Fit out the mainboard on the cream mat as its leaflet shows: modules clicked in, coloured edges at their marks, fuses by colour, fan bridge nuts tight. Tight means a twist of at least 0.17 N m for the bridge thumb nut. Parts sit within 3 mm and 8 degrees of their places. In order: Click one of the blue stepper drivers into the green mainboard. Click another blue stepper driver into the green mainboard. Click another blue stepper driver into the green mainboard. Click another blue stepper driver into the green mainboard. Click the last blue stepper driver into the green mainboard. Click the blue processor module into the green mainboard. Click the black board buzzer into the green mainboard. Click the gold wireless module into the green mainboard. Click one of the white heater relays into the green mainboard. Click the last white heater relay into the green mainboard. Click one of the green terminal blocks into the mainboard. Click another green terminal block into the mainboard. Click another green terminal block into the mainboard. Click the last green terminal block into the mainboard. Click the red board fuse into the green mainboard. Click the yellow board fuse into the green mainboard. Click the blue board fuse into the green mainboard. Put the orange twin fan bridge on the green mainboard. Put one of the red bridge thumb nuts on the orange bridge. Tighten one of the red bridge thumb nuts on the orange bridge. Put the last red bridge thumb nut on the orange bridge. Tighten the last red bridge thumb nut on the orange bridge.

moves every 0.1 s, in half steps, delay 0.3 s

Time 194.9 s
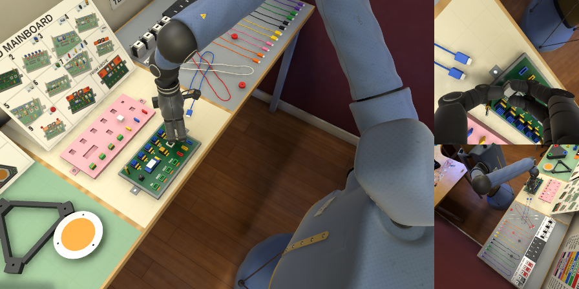C559 R475712389503599488517487402009t500484658i515515660m485514659e564599455

R501502497502492499500
R501502497502490499500
hold
hold
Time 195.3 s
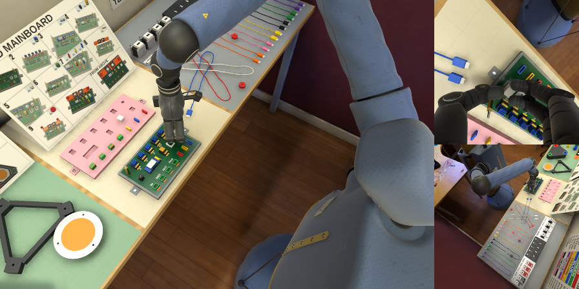C559 R475712389503599487510487401009t500484658i515516660m485514659e565599455

R501504497501500502500t500508497i500493497m500493497
R501506497502500503500t500511495i500490496m500491495
R501508497
R501512497
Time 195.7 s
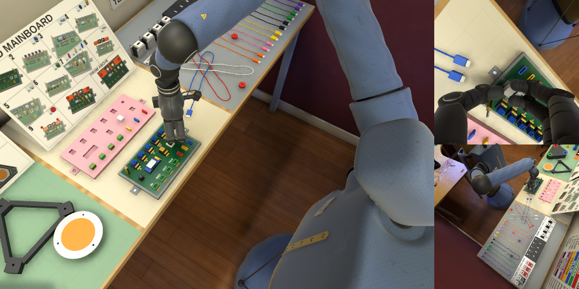C559 R475712389503599488513488402009t500484658i515515660m485514659e564599454

R500516496
R500520496
Rt500512494i500490496m500491496
R502518496
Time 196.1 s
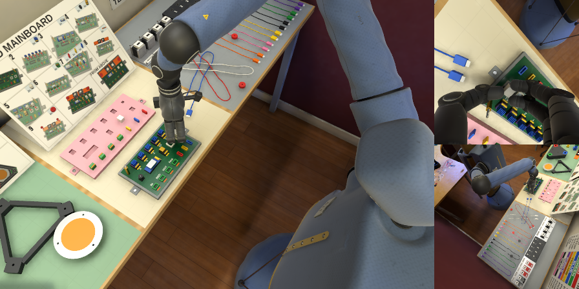C559 R475712389502599489513488402008t500484658i515515659m485514659e565599455

hold
hold
R501520497t500513494i500489496m500490496
R501522497t500514493
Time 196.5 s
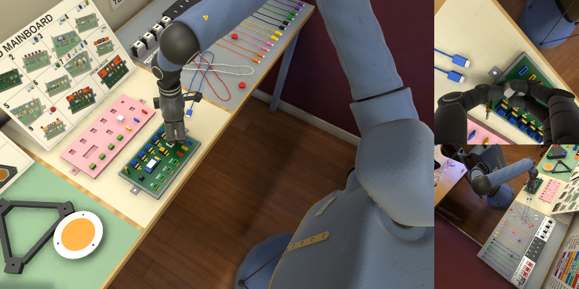C559 R475713389502599488513488402009t500483658i515515659m485514659e565599455

R501520497i500488495m500489495
R501522497
hold
hold
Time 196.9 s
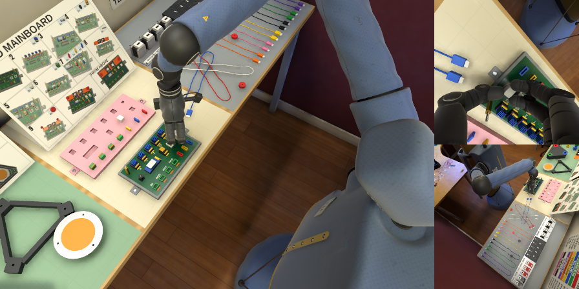C559 R475714389502599489513488402009t500484657i515516659m485514659e564600455

R501508497
R501498497t500510495i500490496m500491496
R501498494t500503499i500497499m500497499
R501498494t500499500i500500499m500501500
Rt500497500i500502500m500502500
Rt500496500i500504500m500504500
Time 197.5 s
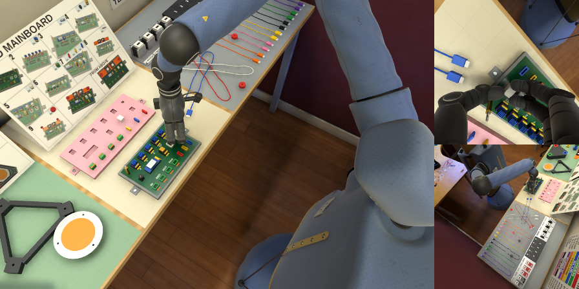C559 R475714390502599489513488402008t500484657i515516660m485515659e565600455

R501498497
hold
Rt500499500m500502500
R501496497t500499500i500501500m500502500
R501488497t500498501
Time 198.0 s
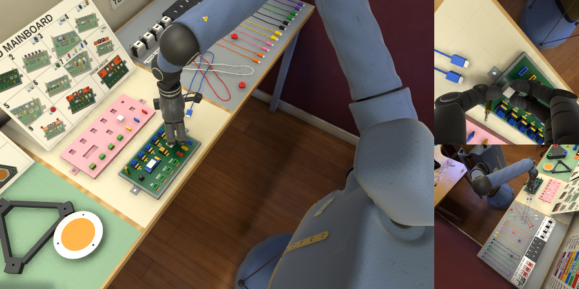C559 R475713389502599489514488402016t500480658i515519660m485518659e564600455

R499474498e508486495
R496450500500496500500m500501501e511474488
R488430500500488500500e510462478
R469418507503470501500
R451418512503450501500t500501500e482440441
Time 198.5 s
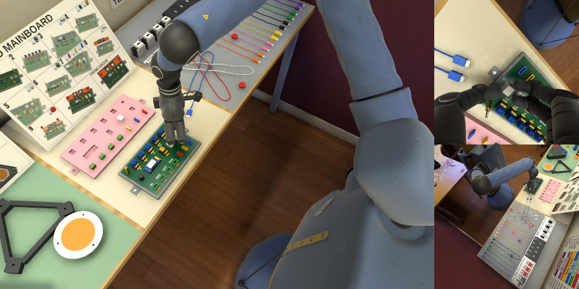C559 R475711389502599489514488402019t500478658i515520660m485520659e565598454

R434432515502434499500i500499500m500499500e465434421
R427450519503428501500e454442415
R423468520503424501500t500501500e445456419
R422482523502420503500t500503499i500498500m500497499e440468422
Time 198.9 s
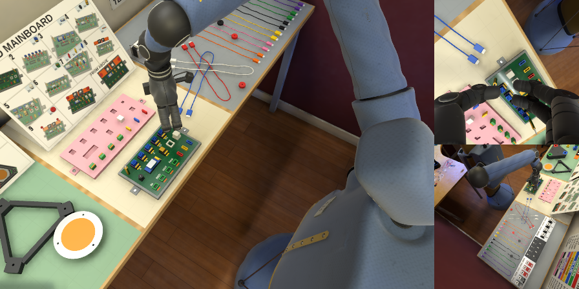C559 R469695391503599490534489407020t500478658i515520660m485521660e565588446

R419496522502418503500t500501500i500499500m500499500
R416510524502414503500
R413528524502412503500
R419550522500418504500e424538469
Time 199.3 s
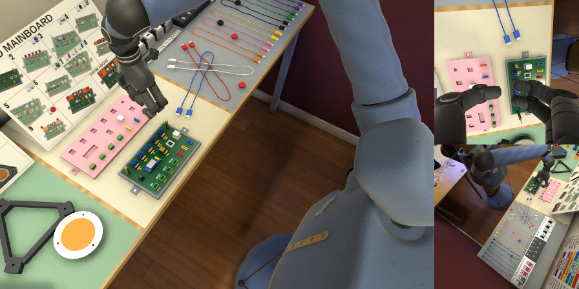C559 R453688396508599493578490439017t500480658i515519660m485519660e554577428

R433568518500430504500e429566507
R455576514500452504500e444564521
R474572507501470502500e463548516
R491550501501486502500e478532514
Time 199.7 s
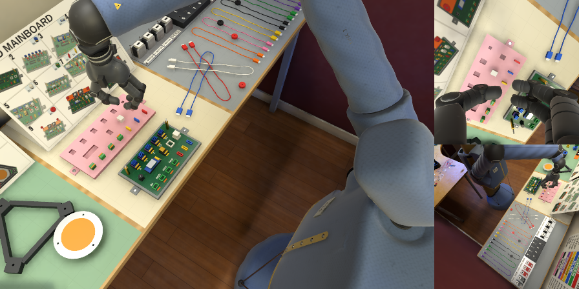C559 R435693402508600498600491496016t500480658i515519660m485519660e539578415

R499532498e489522512
R501514497
hold
hold
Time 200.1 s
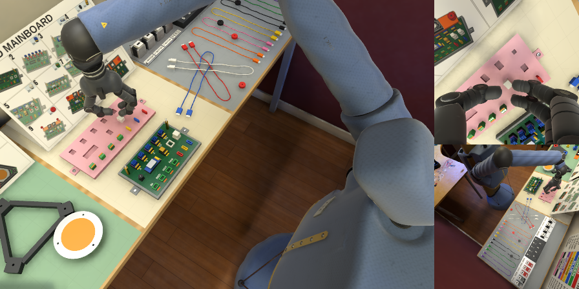C559 R428707404508600500597492522016t500480658i515519660m485519660e530588418

R502498499
R502506499501500502500
R502512499
R503518498
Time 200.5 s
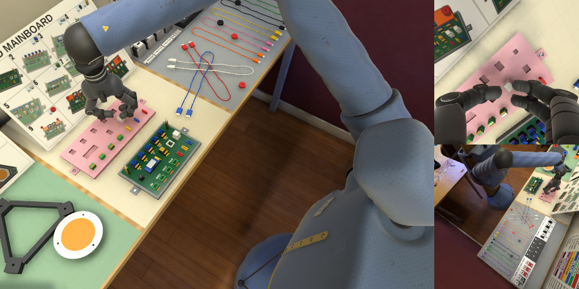C559 R428710404507600500597493522016t500480658i515519660m485519660e530589418

R503518498
R502514499
R502510499
hold
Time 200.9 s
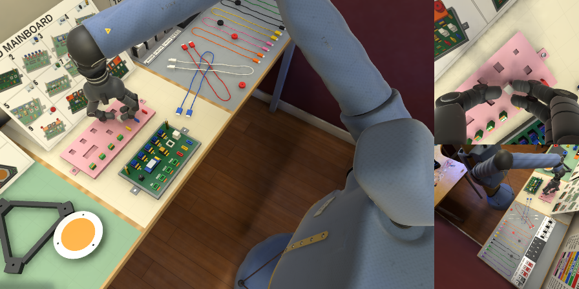C559 R428713404507600500597493522016t500480658i515519660m485519660e530590420

R501502497t500503500i500496500m500496500
Rt500504500m500495500
Rt500501500i500496500m500499500
Rt500498500i500496500
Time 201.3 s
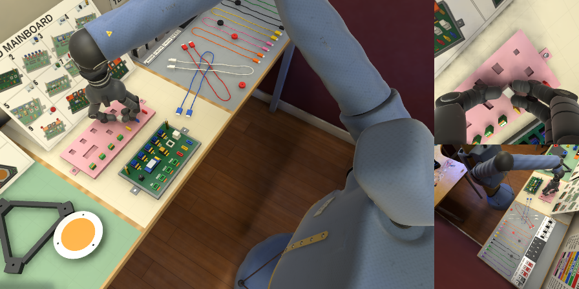C559 R429715405507600500597493522016t500480658i515518660m485519660e529592421

Ri500496500
Ri500496500
Ri500496500
Ri500499500
Rt500503499i500499499m500498499
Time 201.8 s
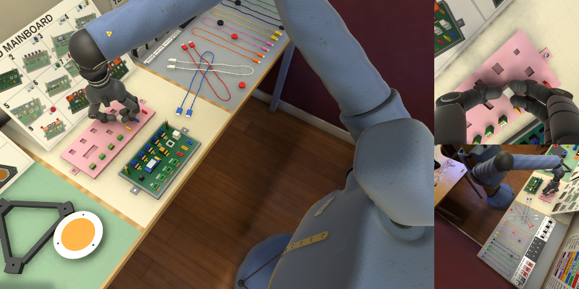C559 R428715405507600500597493522012t500480658i515513660m485517660e529592421

Rt500506498i500498498m500496498
Ri500497498
Rt500505498i500496498m500495498
R501496497
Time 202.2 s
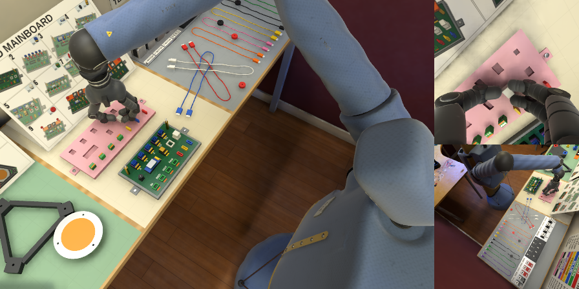C559 R428715405507600500597493522011t500480658i515511660m485517660e529592421

R501486497
R502474496500502500500
R508462495500514500500
R515456490500532500500
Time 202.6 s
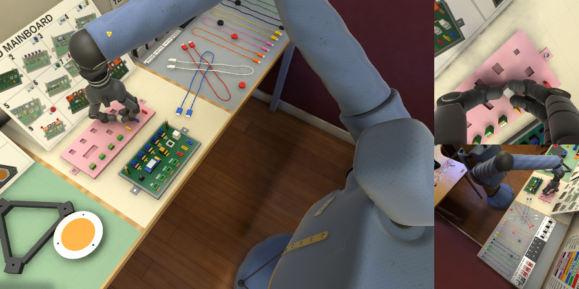C559 R428715405507600500597493522009t500482658i515511659m485517660e529592421

R527456483500556500500t500505498i500496498
R538462481500576500500m500495498
R543472478500586500500t500506497i500495497m500494497e532514548
R545480477499590498500i500494497m500493497e531518549
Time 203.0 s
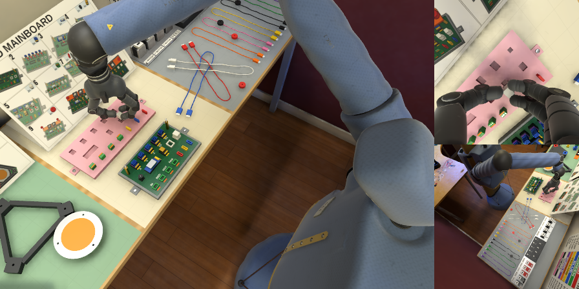C559 R430709404507600499599494510009t500482658i515511659m485516660e532589422

R543484475499590498500e529524550
R543488475499588498500e529528550
R543490475499588498500e528530549
R543492475499588498500e527530547
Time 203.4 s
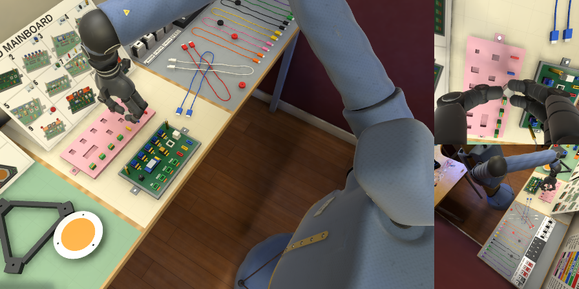C559 R438703399505600496588494452008t500483658i515511660m485517660e540591431

R542494476499586498500e528528544
R540496477497584499500e527528540
R540496477497584499500e526526538
R542498476500584500500e524526535
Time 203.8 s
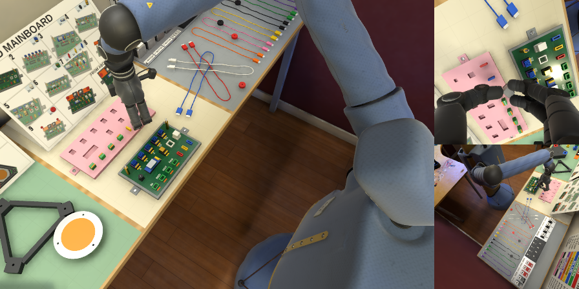C559 R448701394502600493541493409008t500483658i515510660m485516660e547596442

R542502476499584498500e519524531
R542506476497584499500e517524527
R540504477497584499500e518520524
R539508476498582501500
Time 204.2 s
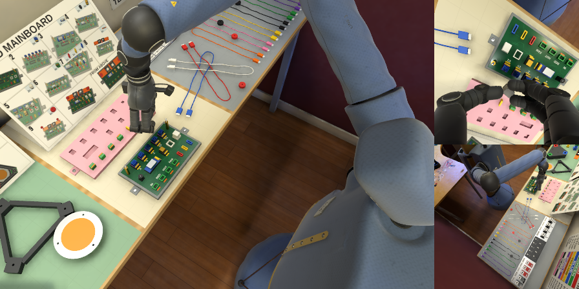C559 R456700390497600493480492402008t500483658i515510660m485516660e553601450

R539512476500582500500
R538516478499578498500e513492501
R533522482497566499500e519462486
R525524484497550499500e517460482
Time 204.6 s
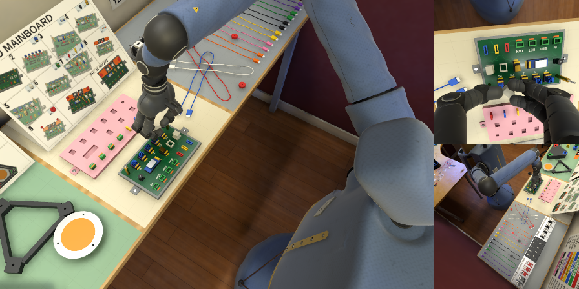C559 R464702385493600495427492432008t500483658i515510660m485516660e557604454

R513524490499528498500e504488495
R503520498500510500500e498508504
R500510500
hold
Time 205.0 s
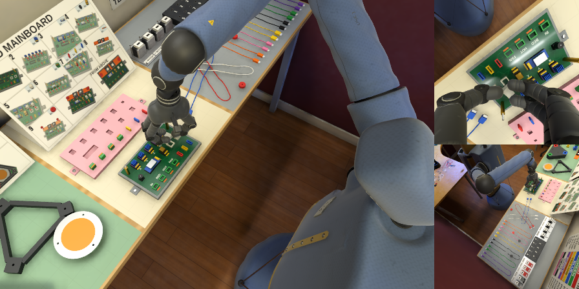C559 R471707381492600498404492474008t500483658i515510660m485516660e560599452

hold
hold
R500500496500504500500
R500504493500508500500
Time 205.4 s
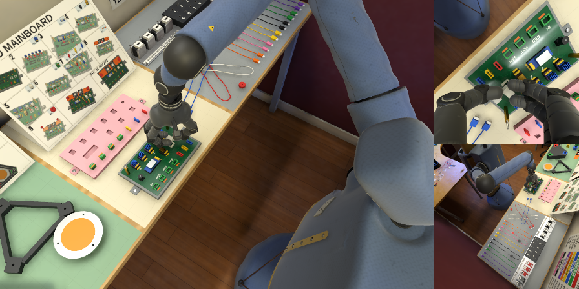C559 R472710381492600498403492478008t500483658i515510660m485516660e559600452

R501504494
R501504497501500502500
R501502497501492502500
R501502497500488500500
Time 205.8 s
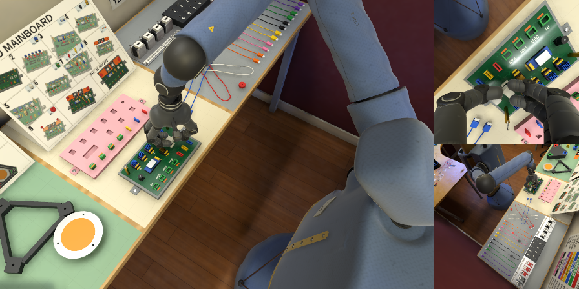C559 R472710381492600498402492481008t500483658i515510660m485516660e559600452

R501502497500498500500
R501504497500510500500
R501502497500518500500
R501502497500516500500
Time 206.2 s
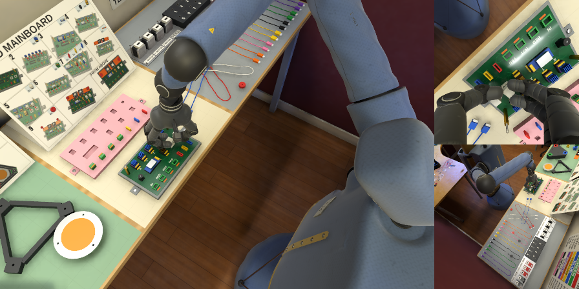C559 R472711381492600498403491477008t500483658i515510660m485517660e559600453

R501502497500504500500
R501502497500492500500
R502502499500490500500
hold
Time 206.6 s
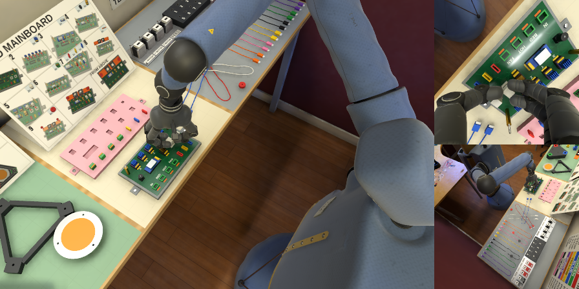C559 R472712381491600499401491486008t500483658i515510660m485517660e558601453

hold
R501502497499506498500t500507497i500494497m500491495e501502502
R501504497497510499500t500511495i500491495m500488493
R501508497
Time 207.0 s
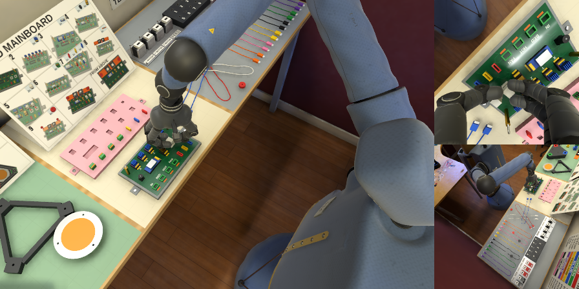C559 R472712381491600498402491482008t500483658i515510659m485517660e558601453

R501512497
R501516497
R501518497
R499522498t500512494m500489495
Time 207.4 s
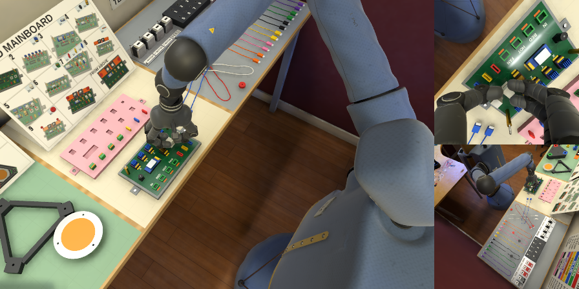C559 R472712381491600497401491486008t500483658i515510659m485517660e559602453

R499524498
hold
hold
R501522497
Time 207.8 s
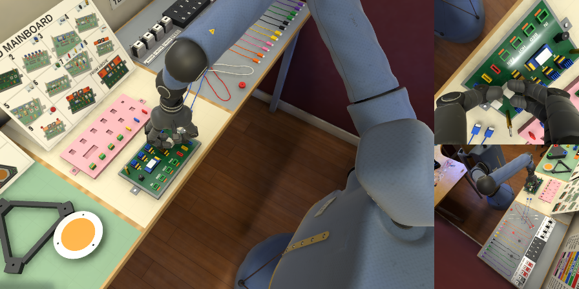C559 R472713381491600498401491486008t500482657i515510659m485517659e558602454

R501524497i500491496
R501526497
R501526497
hold
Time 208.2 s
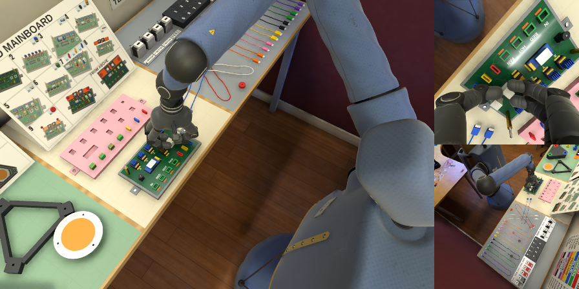C559 R472713381491600498401490486009t500482657i515510658m485517658e558603454

hold
R501512497
R501502497t500510496i500493497m500491497
R499500498t500503499i500497499m500497499
